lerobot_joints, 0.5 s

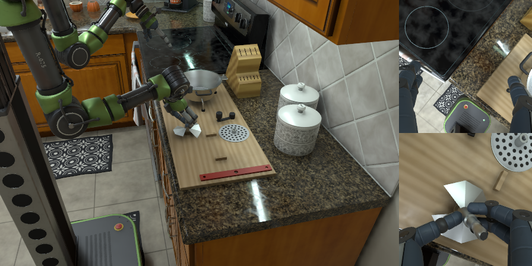R joints -17 -1 100 33 -89 71, 494 -48 967, 39 2 -92, 48 -86 18, 7, tips 0 -12 128, 12 11 130, -12 13 131. L joints 37 0 123 43 -99 92, 476 419 1125, 36 22 -91, 52 -85 0, 126, tips 0 75 145, 12 -74 147, -12 -74 147. Torso joints 804. Base. Camera 263 -1040 1659, 22 78 -58, 96 -27 0
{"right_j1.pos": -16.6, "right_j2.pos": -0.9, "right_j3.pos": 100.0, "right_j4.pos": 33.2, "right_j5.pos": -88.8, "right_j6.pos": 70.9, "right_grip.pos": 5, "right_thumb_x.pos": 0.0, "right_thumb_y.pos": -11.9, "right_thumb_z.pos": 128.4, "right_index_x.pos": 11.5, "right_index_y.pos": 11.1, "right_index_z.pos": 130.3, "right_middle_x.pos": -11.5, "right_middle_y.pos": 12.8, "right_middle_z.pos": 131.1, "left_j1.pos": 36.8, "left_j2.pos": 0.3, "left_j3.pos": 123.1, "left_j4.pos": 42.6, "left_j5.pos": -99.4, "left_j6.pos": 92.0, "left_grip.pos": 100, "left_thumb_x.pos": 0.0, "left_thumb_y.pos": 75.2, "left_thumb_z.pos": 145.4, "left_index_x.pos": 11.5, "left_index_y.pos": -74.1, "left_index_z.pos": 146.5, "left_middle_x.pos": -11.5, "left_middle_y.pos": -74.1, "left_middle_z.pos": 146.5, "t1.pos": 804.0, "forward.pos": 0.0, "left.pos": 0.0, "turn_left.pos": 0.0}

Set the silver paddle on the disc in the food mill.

{"right_j1.pos": -19.2, "right_j2.pos": 3.5, "right_j3.pos": 106.9, "right_j4.pos": 32.6, "right_j5.pos": -98.9, "right_j6.pos": 77.7, "right_grip.pos": 0, "right_thumb_x.pos": 0.0, "right_thumb_y.pos": -4.9, "right_thumb_z.pos": 124.6, "right_index_x.pos": 11.5, "right_index_y.pos": 6.7, "right_index_z.pos": 128.3, "right_middle_x.pos": -11.5, "right_middle_y.pos": 5.3, "right_middle_z.pos": 126.9, "left_j1.pos": 36.8, "left_j2.pos": 0.3, "left_j3.pos": 123.1, "left_j4.pos": 42.6, "left_j5.pos": -99.4, "left_j6.pos": 91.9, "left_grip.pos": 100, "left_thumb_x.pos": 0.0, "left_thumb_y.pos": 75.2, "left_thumb_z.pos": 145.4, "left_index_x.pos": 11.5, "left_index_y.pos": -74.1, "left_index_z.pos": 146.5, "left_middle_x.pos": -11.5, "left_middle_y.pos": -74.1, "left_middle_z.pos": 146.5, "t1.pos": 804.1, "forward.pos": 0.0, "left.pos": 0.1, "turn_left.pos": 0.0}
